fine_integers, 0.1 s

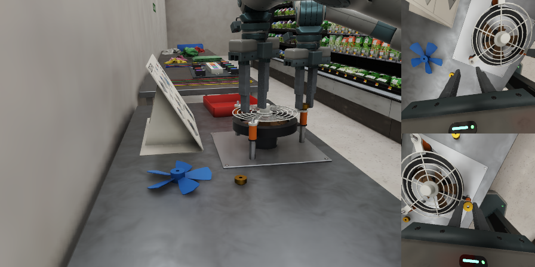R 458 -56 949, 0 0 -100, -80 -60 0, 27. L 584 135 986, 0 0 -100, -62 -79 0, 48. Camera 469 959 1189, 29 -90 -32, -96 -29 -3
45785,-5635,94877,28073,-14058,6,2699,58386,13524,98598,-29681,10287,4,4801

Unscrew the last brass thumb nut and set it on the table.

45619,-5709,94896,31116,-4151,1,0,58358,13518,98602,-29677,10286,1,4801
